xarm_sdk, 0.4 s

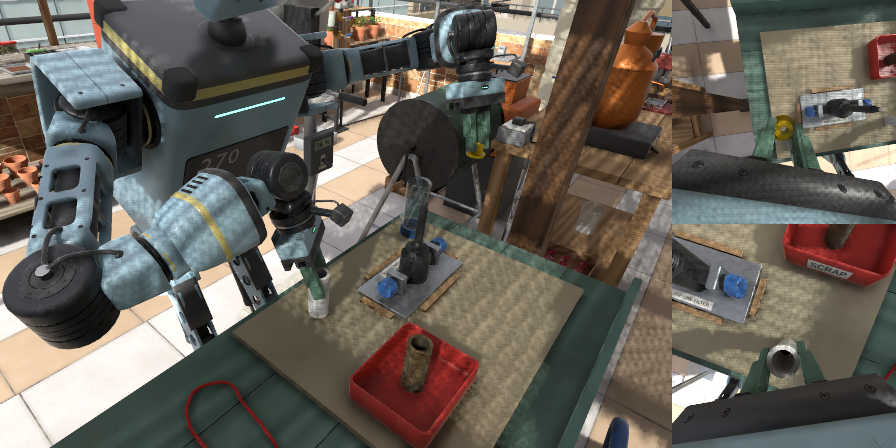R 427 -97 82, 28 17 -94, 52 -85 0, 35. L 496 287 246, 31 -11 -95, -34 -94 0, 23. Base. Camera 806 -527 566, -53 65 -53, 76 65 4
right.set_servo_cartesian([426.8, -97.1, 82.5, 179.7, -19.2, 31.7])
right.set_gripper_position(274)
left.set_servo_cartesian([496.2, 287.0, 245.6, 179.9, -19.1, -20.1])
left.set_gripper_position(174)
base.move(0.0, 0.0, 0.0)

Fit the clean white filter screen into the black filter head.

right.set_servo_cartesian([431.0, -85.5, 164.9, 179.7, -19.2, 31.7])
right.set_gripper_position(244)
left.set_servo_cartesian([496.1, 287.1, 245.8, 179.9, -19.1, -20.1])
left.set_gripper_position(7)
